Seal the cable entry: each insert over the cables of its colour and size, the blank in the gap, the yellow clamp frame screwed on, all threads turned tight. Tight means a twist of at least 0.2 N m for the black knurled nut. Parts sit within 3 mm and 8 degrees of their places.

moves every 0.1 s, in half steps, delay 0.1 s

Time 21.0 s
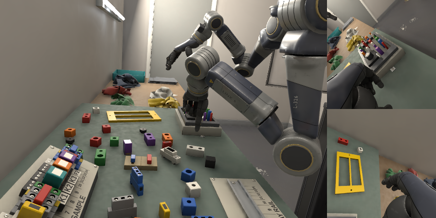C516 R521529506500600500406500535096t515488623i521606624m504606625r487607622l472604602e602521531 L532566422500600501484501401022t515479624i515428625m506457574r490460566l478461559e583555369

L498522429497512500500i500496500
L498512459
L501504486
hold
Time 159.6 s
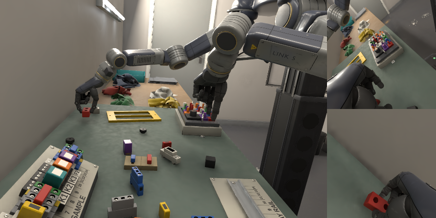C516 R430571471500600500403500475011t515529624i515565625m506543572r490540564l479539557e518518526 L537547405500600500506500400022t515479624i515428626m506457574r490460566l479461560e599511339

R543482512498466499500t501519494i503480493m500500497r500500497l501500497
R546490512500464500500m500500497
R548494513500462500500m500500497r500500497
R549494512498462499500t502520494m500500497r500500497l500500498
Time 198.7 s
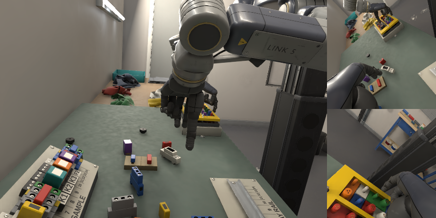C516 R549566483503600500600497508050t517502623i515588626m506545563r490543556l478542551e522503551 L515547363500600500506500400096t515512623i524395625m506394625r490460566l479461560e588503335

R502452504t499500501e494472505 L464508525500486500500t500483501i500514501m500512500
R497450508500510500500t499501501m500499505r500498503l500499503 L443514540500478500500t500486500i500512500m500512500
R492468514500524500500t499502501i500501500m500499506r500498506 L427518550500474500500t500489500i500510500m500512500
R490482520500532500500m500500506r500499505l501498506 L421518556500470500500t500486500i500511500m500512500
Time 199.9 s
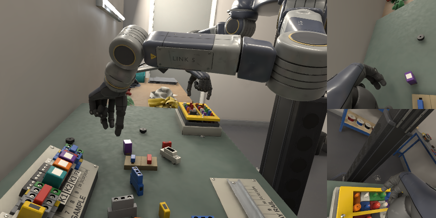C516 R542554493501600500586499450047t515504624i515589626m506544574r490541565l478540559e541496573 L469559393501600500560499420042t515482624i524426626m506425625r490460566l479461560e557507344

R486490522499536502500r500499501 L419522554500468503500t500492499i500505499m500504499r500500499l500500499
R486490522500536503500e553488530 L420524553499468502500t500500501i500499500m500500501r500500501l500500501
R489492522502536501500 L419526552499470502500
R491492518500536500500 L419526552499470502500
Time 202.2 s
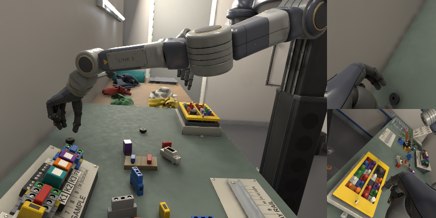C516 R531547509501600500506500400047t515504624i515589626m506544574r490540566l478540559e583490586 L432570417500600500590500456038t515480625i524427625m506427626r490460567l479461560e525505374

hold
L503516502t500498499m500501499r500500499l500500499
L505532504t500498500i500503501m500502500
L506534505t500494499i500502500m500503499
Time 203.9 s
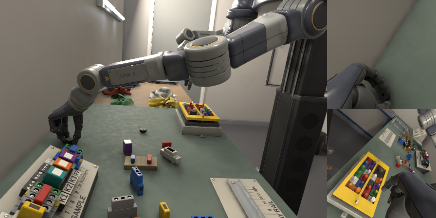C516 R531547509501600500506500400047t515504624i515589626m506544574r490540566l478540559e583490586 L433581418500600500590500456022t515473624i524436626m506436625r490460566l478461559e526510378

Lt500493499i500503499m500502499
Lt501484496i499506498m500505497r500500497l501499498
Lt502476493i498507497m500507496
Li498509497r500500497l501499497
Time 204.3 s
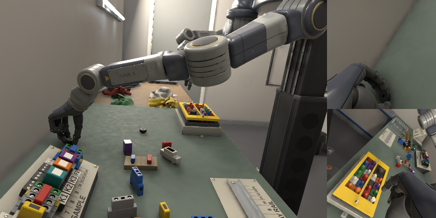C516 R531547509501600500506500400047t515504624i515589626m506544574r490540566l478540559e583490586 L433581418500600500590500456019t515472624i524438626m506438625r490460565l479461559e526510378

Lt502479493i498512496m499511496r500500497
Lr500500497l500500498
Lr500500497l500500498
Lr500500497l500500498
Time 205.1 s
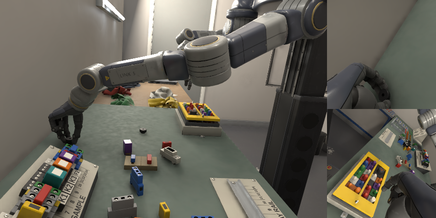C516 R531547509501600500506500400047t515504624i515589626m506544574r490540566l478540559e583490586 L433579418501600500590500456017t515471624i524438626m505439625r490460558l479459553e526509376

L539432494500514500500r499499498l500499498e519472444
L572436491500528500500e538478426
L591442488500534500500e552490424
L598446489500536500500r500498499e556494432
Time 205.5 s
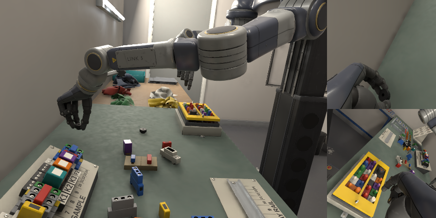C516 R531547509501600500506500400047t515504624i515589626m506544574r490540566l478540559e583491586 L443566416500600499583500445017t515471624i524438626m505439625r490459556l478458551e530505366

L600448490501538498500e554494441
L600450490501540498500e555492446
L603456489501540498500e558496453
L606462489501538498500e558498459
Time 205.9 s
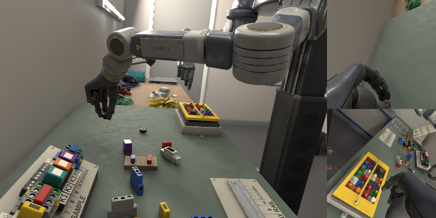C516 R531547509501600500506500400047t515504624i515589626m506544574r490540566l478540559e583491586 L467555413499600499562500421017t515471624i524438626m505439625r490457556l478458551e546503349

L607472490501538498500e559502464
R503500500 L610480490501538498500e561506468
L610484490501538498500e563506472
L610486490501538498500e562506477
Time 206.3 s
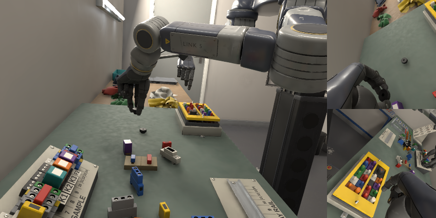C516 R531547509501600500506500400047t515504624i515589626m506544574r490540566l478540559e583491586 L487550411499600500541500409017t515471624i524438626m505439625r490457556l478458551e557504343

L611486488501538498500e562502481
L608488489501538498500
L590490490501532498500
L568492493500524497500
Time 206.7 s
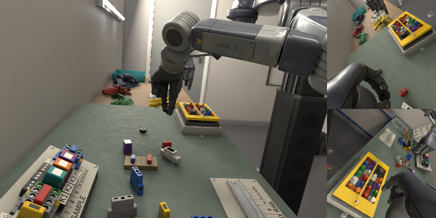C516 R531547509501600500506500400047t515504624i515589626m506544574r490540566l478540559e583491586 L510548408499600500515500401017t515471624i524438626m505439625r490457556l478458551e571505338

L538494499500514497500
L513498500
hold
hold
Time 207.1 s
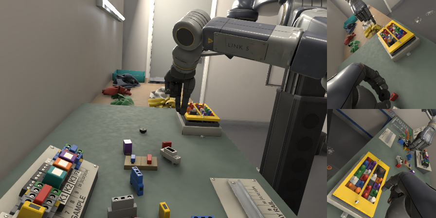C516 R531547509501600500506500400047t515504624i515589626m506544574r490540566l478540559e583491586 L517547408500600500506500400017t515471624i524438626m505439625r490457556l478458551e576505337

hold
Rt500498500i501503500m500500504
Rt500493501i504508501m499505523
Rt500488500i506513500m498525543
Rt500487498i507513498m499549544
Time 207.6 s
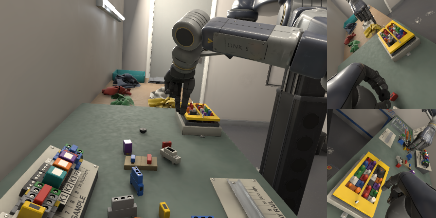C516 R531547509501600500506500400051t515502625i516593626m506543581r490540566l478540559e583491586 L517547408501600500506500400017t515471624i524438626m505439625r490457556l478458551e576505337

Rt500491498i505508498m500552529
Rm502538509
Rm502521501
Rt500499500
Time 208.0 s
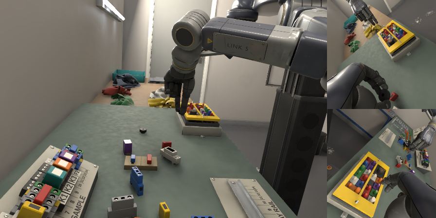C516 R531547509501600500506500400096t515489623i523606624m505597626r490540566l478540559e583491586 L517547408501600500506500400017t515471624i524438626m505439625r490457556l478458551e576505337

hold
R501500498t500506501i500495501m500498499
R490506483t500512501i500486501m500489499
R476514465t500513501i500485501m500488500e441506496 Lt501479493
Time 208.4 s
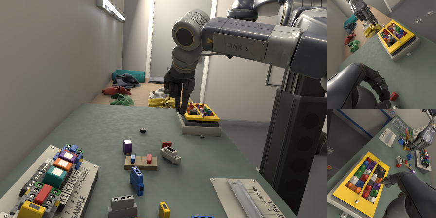C516 R531547509501600500506500400096t515488623i523605624m506606625r490540566l478540559e583491586 L517547408501600500506500400017t515471624i524438626m505439625r490457556l478458551e576505337

R461522446t500511501i500488500m500487500e412506491
R450526433i500488500m500487500
R448528426t500504498i500488500m500488500
R448528423t500508499i500488500m500488500
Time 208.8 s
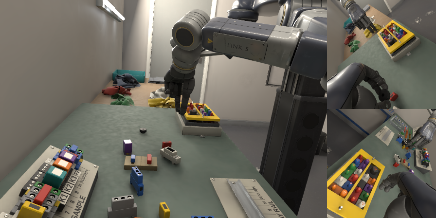C516 R521552496501600500506500400068t515503625i523585625m506587625r490540566l478540559e559494582 L517547408501600500506500400017t515470624i524438626m505439625r490457556l478458551e576505337

R448528423500498503500t500510500i500494500m500488501
R449528424t500512500i500495500m500495500e409520445
R448528426499500502500t500511500i500496500m500495500e417516440
R448528426t500503500m500498499e425518436
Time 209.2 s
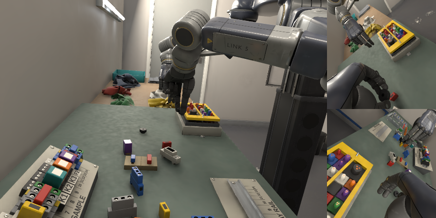C516 R509559479501600501507501400046t515515624i523575625m506576625r490540566l478540559e538499570 L517547408501600500506500400017t515470624i524438626m505439625r490457556l478458551e576505337

R446528425m500498500e433522432
R446528425t500502500i500498500m500498500e438520426
R448530426t501514498i500494499m500494499r500501498l501500499e445520424
R448528429499498502500t500501500i501500500m500499500r500501500l500499500e452518424
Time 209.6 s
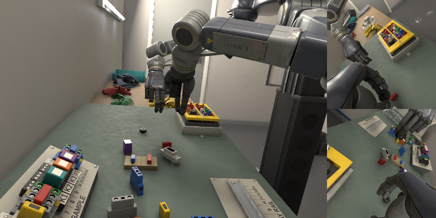C516 R499565465501600500507500400041t515517625i523573625m506574625r490540566l478540559e527502559 L517547408501600500506500400017t515470624i524438626m505439625r490457556l478458551e576505337

R457522440t499500500i500502500m500501500
R468516453t499495501r500500501
R482510474t500499500i500502500
L503498502
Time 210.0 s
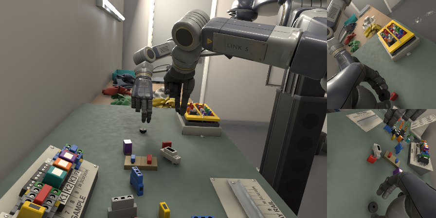C516 R488570450501600500508500400037t515520624i523573625m506573625r490541566l478539559e518506543 L517547407501600500506500400017t515470624i524438626m505439625r490457556l478458551e576505337

R502498501
hold
hold
hold
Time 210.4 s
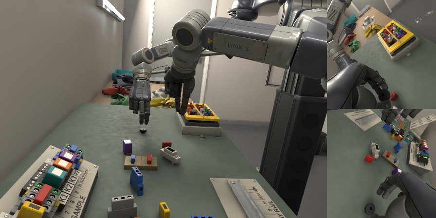C516 R488570450500600500508500400038t515521624i524573625m506573625r490541566l478539559e518506543 L517547408501600500506500400017t515470624i524438626m505439625r490457556l478458551e577505337

R500516503t500502500i500499500
R502532504t501508499i500497499m500497499r500500499l501501499
R503534502t500503500i500499500m500499500r500499500l501500500
R502530501t501509498i499496499m500495499r500500498l501501499
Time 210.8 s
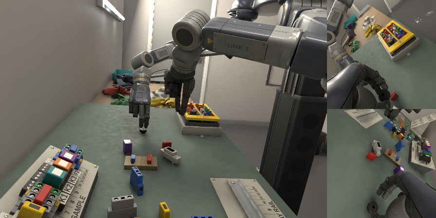C516 R488575450501600500508500400032t515524624i524572625m506572625r490541565l479539559e519508542 L517547408501600500506500400017t515470624i524438626m505439625r490457556l478458551e577505337

R502528501t500501500i500500501m500499500r500500501l500500501
R503526502t500509498i500496499m500496499r500500498l500500499e502508494
R502516504t499494501i501501501m500501501r500500501l500500501
hold
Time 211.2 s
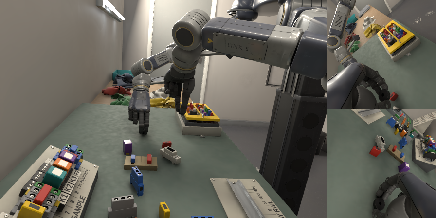C516 R488581450500600500508500400024t515530623i524569625m506569624r490540565l479539559e520511541 L517547408501600500506500400017t515470624i524438626m505439625r490457556l478458551e577505337

R502498501i500502501m500502501l500500501
Rt500502501i500497500m500497500
Ri500494500m500495500
Rt500505500
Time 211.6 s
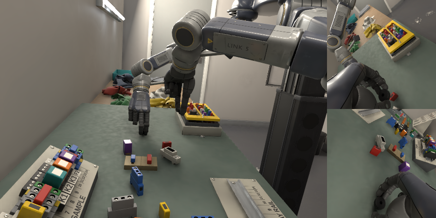C516 R488581450500600500508500400027t515526624i524568625m506568625r490540566l479539559e520511541 L517547408501600500506500400017t515470624i524438626m505439625r490457556l478458551e577505337

Rt500505500i500495500m500495500
Rt500505500i500494500m500495500
Rt500499500i500494500m500498500
Rt500505499i499498499m500498499
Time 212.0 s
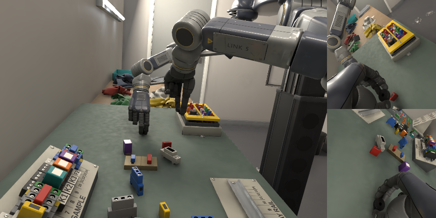C516 R488581450500600500508500400021t515527625i524562626m506564626r490540566l479539559e520511541 L517547408501600500506500400017t515470624i524438626m505439625r490457556l478458551e577505337

Rt501514496i499495498m500495498r500500498l500500498
Rt502518495m500494498r500500497l501500497
Ri499494498m500494497
Ri498492498m499492497r500500497l501501497
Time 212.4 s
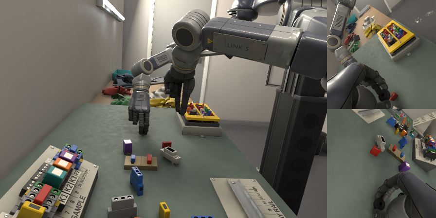C516 R488581450500600500508500400018t515530624i524563626m507564625r490540564l479539557e520511541 L517547408501600500506500400017t515470624i524438626m505439625r490457556l478458551e577505337

Rt502516495i498491497r500500497
Rl500500498
Rm500492497r500500497l500500498
Rt502517495l500500498
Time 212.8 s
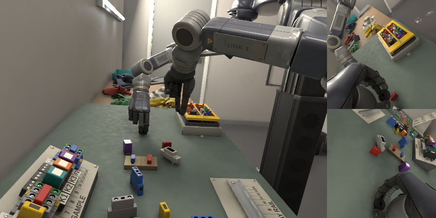C516 R488581450500600500508500400018t515530624i524562625m506564625r490540560l479540554e520511541 L517547408501600500506500400017t515470624i524438626m505439625r490457556l478458551e577505337

Rm500491497r500501497l500501498
R502494501i498491497l500501498
R502474501t503518494
R504450505t503519494i498490497m500491496r499501498l500501499
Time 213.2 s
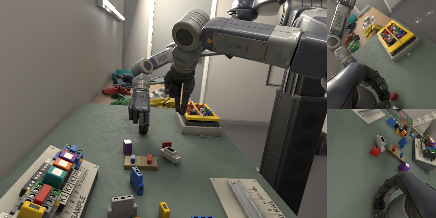C516 R488579450500600500508500400018t515530624i523562625m506563625r490541557l478541552e519510542 L517547408501600500506500400017t515470624i524438626m505439625r490457556l478458551e577505337

R519434524i499490497l500501499 Li498513495m501510495
R538432543r500501499e514462555
R548438559500502500500t502521493i498489497m500490496r500502499e527462570
R554446565e537470570
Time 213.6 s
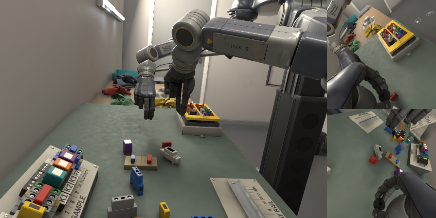C516 R494565458500600500507500400018t515530624i524562625m506563625r490542556l478542551e523503553 L517547408501600500506500400017t515471624i524439625m507439625r490457556l478458551e577505337

R555448566e544472568
R555448566i498489496e550470567
R554448565
R550450563
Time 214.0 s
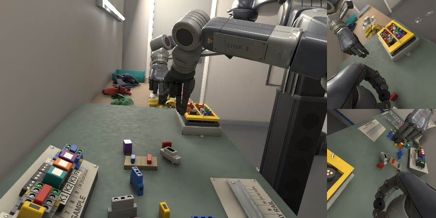C516 R504555471500600500507500400017t514530624i523562626m506563625r490543556l478542551e531498565 L517547408501600500506500400017t514471624i524439625m507439625r490457556l478458551e577505337

R543458552501502498500
R533468540
R520484520
hold
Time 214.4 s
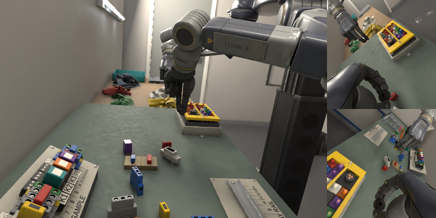C516 R513547481500600500506500400017t514530624i523562625m507563625r490543556l478542551e543493575 L517547408501600500506500400017t514471624i524439625m507439625r490457556l478458551e576505337

R500500500
Lt503479493i497512496m499510496
hold
hold
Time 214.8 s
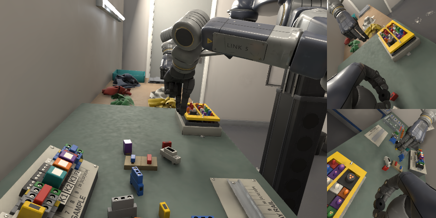C516 R513547481500600500506500400017t514530624i523562625m507563625r490543556l478542551e543493575 L517547408501600500506500400018t515471624i524439625m507439625r490457556l478458551e576505337

B497498500
B488491501
B476481502
R510496507 B465472502
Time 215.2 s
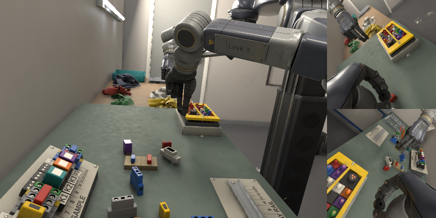C516 R515547482501600501506501400017t514530624i523562625m507563625r490543556l478542551e545493577 L519547409501600500506500400018t515471624i523438625m507439625r490457556l478458551e578505339

B459467502
B458466502
Rt504522493 B462469502
L494504495500500500500 B470476502
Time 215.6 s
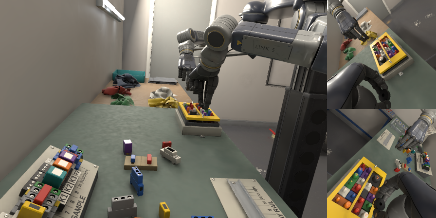C516 R536546501500600500507500400017t514530624i523562625m507563625r490543556l478542551e564493594 L540546428500600499507499400018t515471624i523438625m507439625r490457556l478458551e599505356

B482485501
hold
hold
L495502494
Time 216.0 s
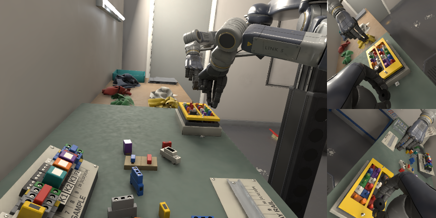C516 R539547504500600500507500400018t515530624i523562625m507563625r490543556l478542551e568493598 L544547431500600499507499400018t515471624i523438625m507439625r490457556l478458551e604505361

hold
hold
hold
hold
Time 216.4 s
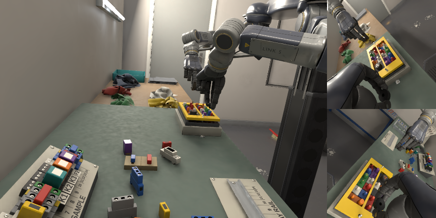C516 R539547503500600500507500400017t515530624i523562625m507563625r490543556l478542551e568493598 L543547430500600500507500400018t515471624i523438625m507439625r490457556l478458551e603505360

hold
hold
hold
R506522509 L502506521
